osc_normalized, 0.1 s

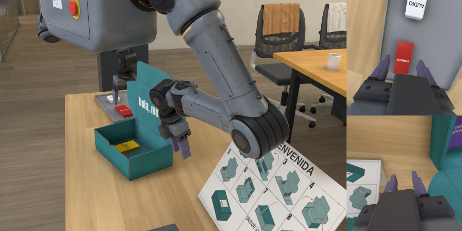R 198 -104 124, 29 -4 -95, 14 99 0, 40. L 362 479 65, 4 24 -97, 98 -18 0, 70. Base. Camera -477 -855 706, 59 69 -42, 77 -64 2

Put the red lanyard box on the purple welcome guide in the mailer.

[0.000, 0.000, 0.000, 0.000, 0.000, 0.000, 0.16, -0.002, 0.005, -0.041, 0.000, 0.000, 0.000, -0.48, 0.000, 0.000, 0.000]
